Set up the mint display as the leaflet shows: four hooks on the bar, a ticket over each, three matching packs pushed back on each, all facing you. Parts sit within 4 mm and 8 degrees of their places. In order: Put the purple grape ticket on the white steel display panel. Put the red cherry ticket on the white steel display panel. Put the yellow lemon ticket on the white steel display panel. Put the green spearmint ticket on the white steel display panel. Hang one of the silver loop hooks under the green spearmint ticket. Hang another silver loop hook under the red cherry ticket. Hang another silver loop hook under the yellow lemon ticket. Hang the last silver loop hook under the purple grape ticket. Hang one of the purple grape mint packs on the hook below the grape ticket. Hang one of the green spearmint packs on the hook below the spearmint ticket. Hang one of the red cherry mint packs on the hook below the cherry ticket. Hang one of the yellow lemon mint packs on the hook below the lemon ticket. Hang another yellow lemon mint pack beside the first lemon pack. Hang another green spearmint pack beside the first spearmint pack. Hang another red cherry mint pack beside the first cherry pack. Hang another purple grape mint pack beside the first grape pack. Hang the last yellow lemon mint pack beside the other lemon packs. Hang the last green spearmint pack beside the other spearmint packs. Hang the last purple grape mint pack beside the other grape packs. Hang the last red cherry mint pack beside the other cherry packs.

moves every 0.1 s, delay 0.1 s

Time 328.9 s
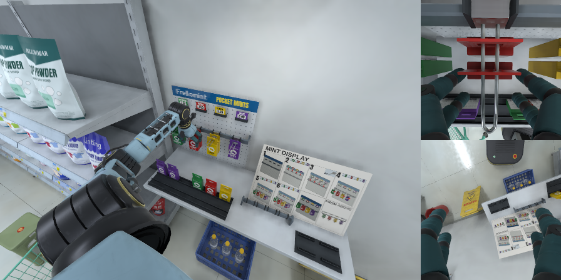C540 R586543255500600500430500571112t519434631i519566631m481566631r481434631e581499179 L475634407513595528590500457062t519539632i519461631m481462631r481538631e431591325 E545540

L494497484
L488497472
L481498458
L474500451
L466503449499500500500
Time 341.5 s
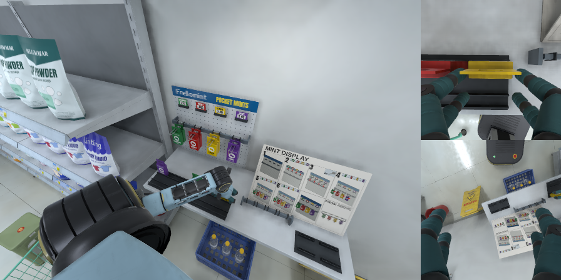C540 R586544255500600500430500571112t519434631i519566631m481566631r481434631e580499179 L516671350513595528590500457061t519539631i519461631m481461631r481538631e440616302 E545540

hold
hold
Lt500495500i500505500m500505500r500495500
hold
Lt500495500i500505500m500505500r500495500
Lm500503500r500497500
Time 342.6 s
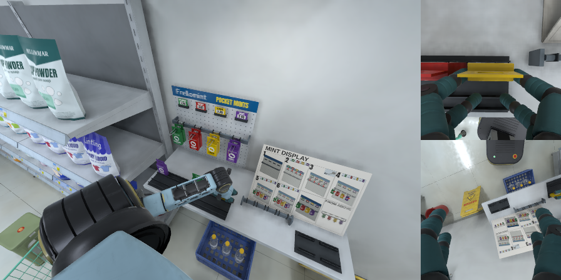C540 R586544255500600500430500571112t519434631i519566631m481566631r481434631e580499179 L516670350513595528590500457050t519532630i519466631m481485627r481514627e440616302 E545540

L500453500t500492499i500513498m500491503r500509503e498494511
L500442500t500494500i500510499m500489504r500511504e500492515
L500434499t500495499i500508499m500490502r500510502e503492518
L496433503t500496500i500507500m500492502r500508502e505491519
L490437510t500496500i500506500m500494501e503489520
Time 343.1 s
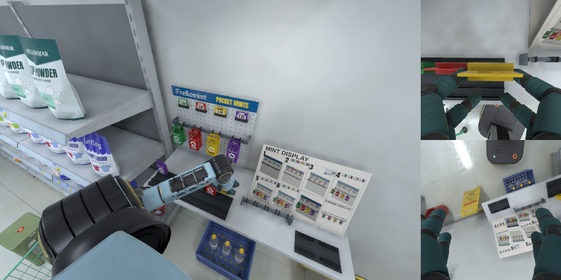C540 R586544255500600500430500571112t519434631i519566631m481566631r481434631e580499179 L516649351514595528590500457051t519533631i519466631m481476630r481524630e439613307 E545540

L479450522t500497500i500505500r500504501
L467470535m500497500r500503500
L458485545i500505499r500503500
L453494550m500498500
L455497549m500499500r500501500
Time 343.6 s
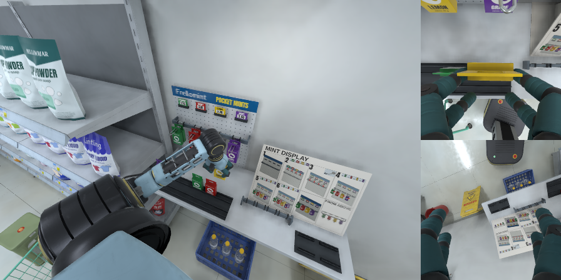C540 R586544255500600500430500571112t519434631i519566631m481566631r481434631e580499179 L505634363513595527590500457052t519533631i519465631m481471631r481529631e434607312 E545540

L460498543t500496500i500507499m500501500r500498500
L471498531t500495500i500509499m500503500r500497500
L483498517t500495499
Li500508499m500502500
Lt500496499i500507499m500499500r500501500
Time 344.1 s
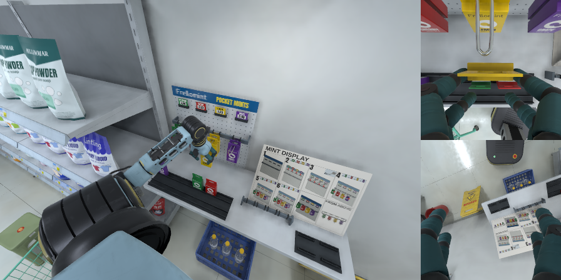C540 R586544255500600500430500571112t519434631i519566631m481566631r481434631e581499179 L492633378513595527590500457052t519533631i519465631m481473631r481527631e431604313 E545540

Lt500497500i500506499
Lm500498500r500502500
L500499499t500497500i500505500m500498500r500502500
L502499504
L505500511i500506499
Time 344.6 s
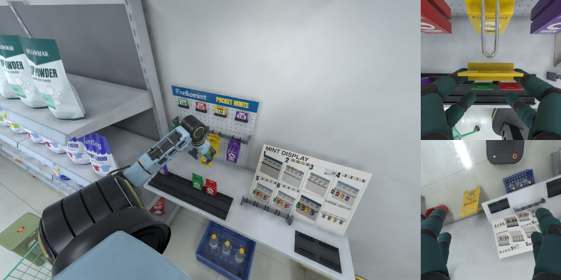C540 R586544255500600500430500571112t519434631i519566631m481566631r481434631e581499179 L492633378513595528590500457052t519534631i519465631m481471631r481529631e431604314 E545540

L508500518t500495499i500508499m500501500r500498500e511495514
L510501521m500503500e514494516
L510500521i500508499r500497500
L509499519m500502500r500499500
L507498515t500496500i500507499m500499500
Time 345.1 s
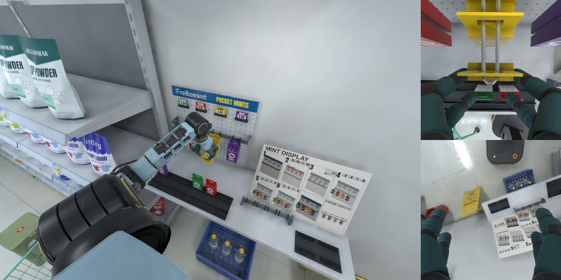C540 R586543255500600500430500571112t519434631i519566631m481566631r481434631e580499179 L495634386513595527590500457052t519533631i519465631m481473631r481527631e436602319 E545540

L506499511i500506499r500502500
L503501506t500497500i500505500m500498500
L502503502m500498500r500503500
Lm500498500
Lm500499500r500501500
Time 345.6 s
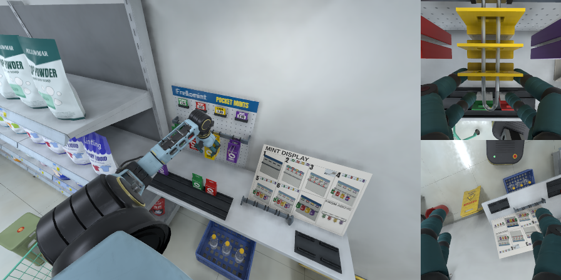C540 R586543255500600500430500571112t519434631i519566631m481566631r481434631e580499179 L497634390513595528590500457052t519534631i519465631m481471631r481529631e439601321 E545540

Lt500495499i500507499m500501500r500498500
Li500509499m500503500r500497500
Lr500497500
Li500508499
Lt500496500i500506499m500499500r500501500
Lt500498500i500503500m500499500r500501500
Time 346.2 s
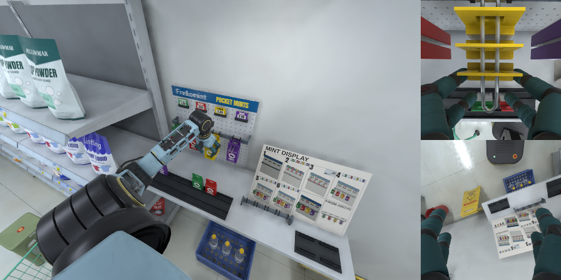C540 R586543255500600500430500571112t519434631i519566631m481566631r481434631e580499179 L497635390513595528590500457052t519533631i519465631m481473631r481527631e439601321 E545540

Lt500501500i500499500
Lt500503500i500497500m500497500r500503500
Lt500505500i500495500m500495500r500505500
Lt500506500i500494500m500490500r500510500
Lt500503500i500497500m500491500r500509500
Li500500499
hold
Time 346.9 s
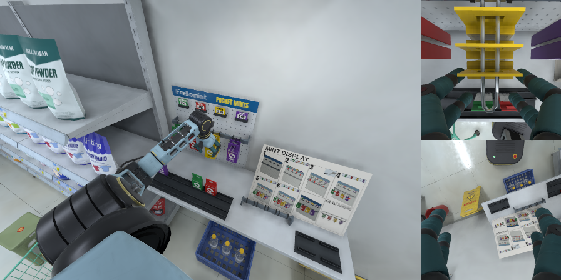C540 R586543255500600500430500571112t519434631i519566631m481566631r481434631e580499179 L497635390513595528590500457064t519539631i519459632m481464631r481536631e439601321 E545540

hold
L499499498i500501500
L496498492
L492497483
L486498471
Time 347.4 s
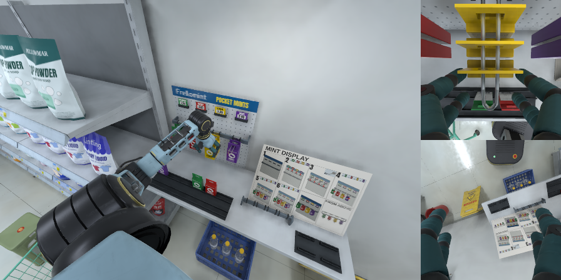C540 R586544255500600500430500571112t519434631i519566631m481566631r481434631e580499179 L496634388513595528590500457062t519539631i519461631m481462631r481538631e437602320 E545540

L481502459
L476512455
L473526456
L472538462
L473546467e474507458
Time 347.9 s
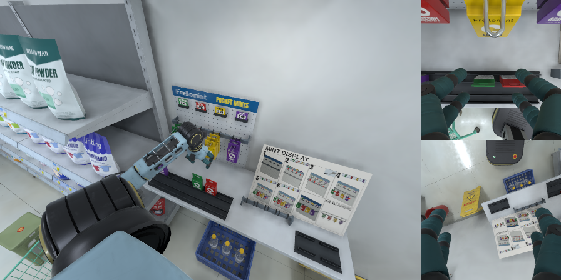C540 R586543255500600500430500571112t519434631i519566631m481566631r481434631e581499179 L487641372514595528590500457062t519539631i519461631m481462631r481538631e425606306 E545540

L475544472
L479539477
L485526484
L492514491
hold
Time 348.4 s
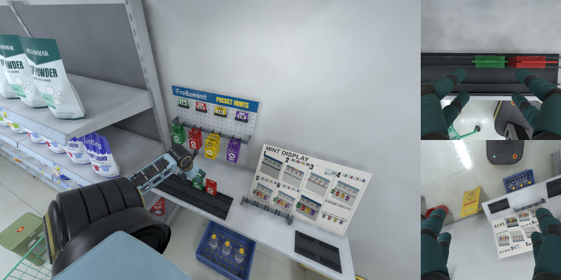C540 R586543255500600500430500571112t519434631i519566631m481566631r481434631e581499179 L479656364513595528590500457062t519539631i519461631m481462631r481538631e419607294 E545540

L499501498
hold
hold
L500508500
L501518502
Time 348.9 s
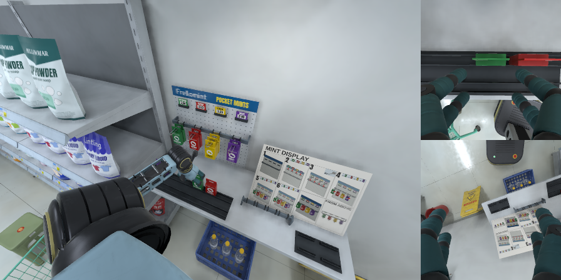C540 R586543255500600500430500571112t519434631i519566631m481566631r481434631e581499179 L479657364513595528590500457062t519539631i519461631m481462631r481538631e419607293 E545540

L503526505
L504529507
L504529508
L503528507
L502519504
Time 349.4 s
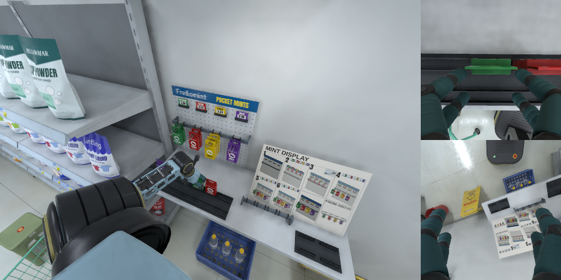C540 R586543255500600500430500571112t519434631i519566631m481566631r481434631e581499179 L480669367513595527590500457062t519539631i519461631m481462631r481538631e423610294 E545540

hold
hold
hold
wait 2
Lt500495500i500505500m500505500r500495500
hold
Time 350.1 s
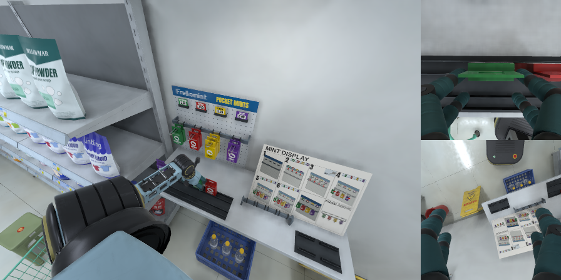C540 R586543255500600500430500571112t519434631i519566631m481566631r481434631e581499179 L481671367513595528590500457060t519538631i519462631m481462631r481538631e424611294 E545540

Lt500495500i500505500m500505500r500495500
Li500503500m500503500r500497500
Lt500491498i500514498m500513498r500487498
Lt500484497i500524495m500523495r500477495
L500494499t500484496i500526493m500523494r500477494
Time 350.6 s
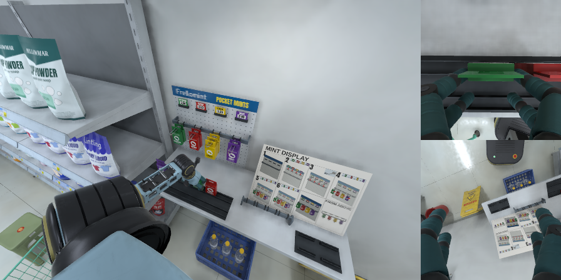C540 R586543255500600500430500571112t519434631i519566631m481566631r481434631e581499179 L481671367513595528590500457051t519533631i519466631m481476629r481524629e424611294 E545540

L500485499t500485498i500523495m500513497r500487497e495495503
L500471499t500489499i500517497m500499501r500501501e492492505
L500458499t500492499i500513498m500491503r500509503e491490507
L500448499t500494500i500510499m500489504r500511504e492490508
L500441499t500495500i500508499m500490503r500510503e493490511
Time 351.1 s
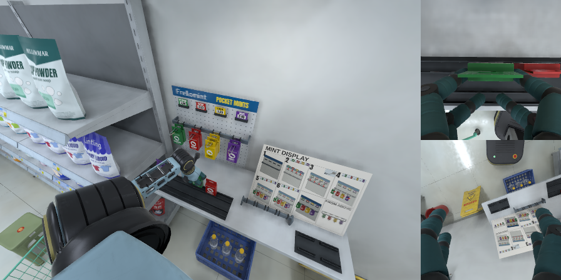C540 R586544255500600500430500571112t519434631i519566631m481566631r481434631e581499179 L481659367513595528590500457051t519533631i519466631m481481629r481519629e421608296 E545540

L499437500t500496500i500507499m500492502r500508502e494489514
L496436502500500500500i500506500m500494501r500506501e496488517
L487445510t500496499i500505499m500495500r500505500
L473462522t500497499
L461478533i500505499m500497500r500503500
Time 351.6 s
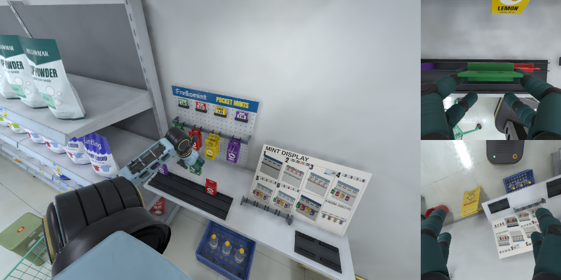C540 R586544255500600500430500571112t519434631i519566631m481566631r481434631e581499179 L477636371513595528590500457052t519533631i519465631m481472631r481528631e418603301 E545540

L454490539t500498500
L452495541t500496500i500506500m500500501r500500501
L451497541t500495500i500509499m500503500r500497500
L451498541t500494499i500510499m500504499r500496499e496485515
L451498541i500509499m500503499r500497499
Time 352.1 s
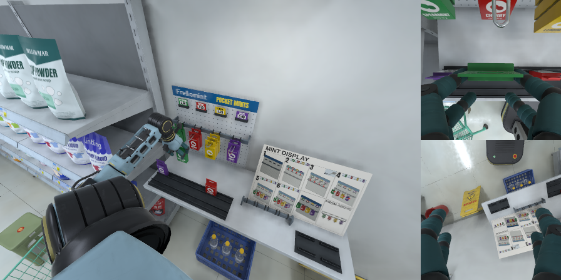C540 R586543255500600500430500571112t519434631i519566631m481566631r481434631e581499179 L458633388514595527590499457052t519533631i519466631m481473631r481527631e417599306 E545540

L454498538t500496500i500507500m500500499r500499500
L460498533i500506499m500498500r500502500
L470498524t500497500m500497501
L483498513i500505500r500503501
Lm500498501
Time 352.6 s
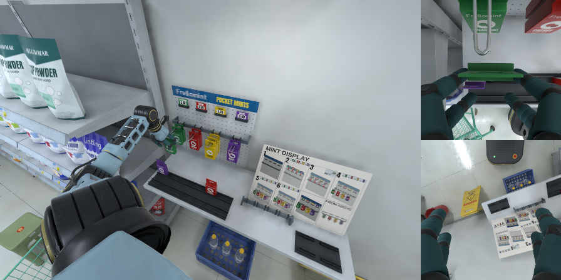C540 R586543255500600500430500571112t519434631i519566631m481566631r481434631e581499179 L443633401514595527590499457052t519534631i519465631m481472631r481528630e418593312 E545540

hold
Lt500497500i500505499r500501500
hold
L500499500
L503499504i500506499
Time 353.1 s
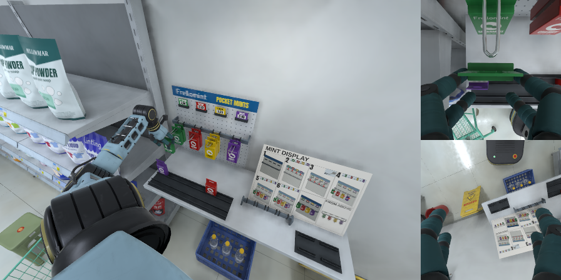C540 R586543255500600500430500571112t519434631i519566631m481566631r481434631e581499179 L442633401513595528590500457052t519534632i519465631m481471631r481529631e418593312 E545540

L506499510m500501499r500499499
L509500516t500496499
L511500521r500499500
L510499521i500506499m500501500r500499500
L509498519i500507499
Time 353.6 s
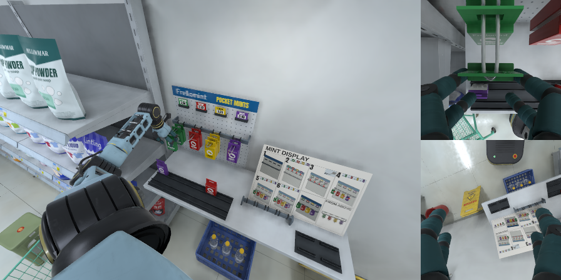C540 R586543255500600500430500571112t519434631i519566631m481566631r481434631e581499179 L446634408513595527590500457052t519533631i519465631m481472630r481528631e421590319 E545540

L507498514m500501500r500499500
L506498510
L504500506
L502502502
L500502500i500506499m500499500
